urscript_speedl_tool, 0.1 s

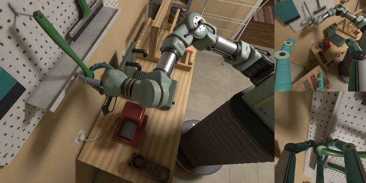R -165 409 286, -89 21 40, -8 -94 33, 38, tips 0 -26 145, 24 13 145, -25 13 145. L 409 226 -165, -63 48 61, 59 -22 78, 142, tips 0 82 147, 71 -41 147, -71 -41 147. Camera 1046, 1 87 49, 100 -1 0

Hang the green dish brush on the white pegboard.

speedl(in_tool([0.000, 0.000, 0.000, 0.00, 0.00, 0.00]), a=5) # right
rq_move(174) # right
set_thumb([0.000, -0.043, 0.001]) # right
set_index([0.037, 0.024, 0.001]) # right
set_middle([-0.027, 0.020, 0.001]) # right
speedl(in_tool([0.000, 0.000, 0.000, 0.00, 0.00, 0.00]), a=5) # left
rq_move(0) # left
set_thumb([0.000, 0.000, 0.000]) # left
set_index([0.000, 0.000, 0.000]) # left
set_middle([0.000, 0.000, 0.000]) # left
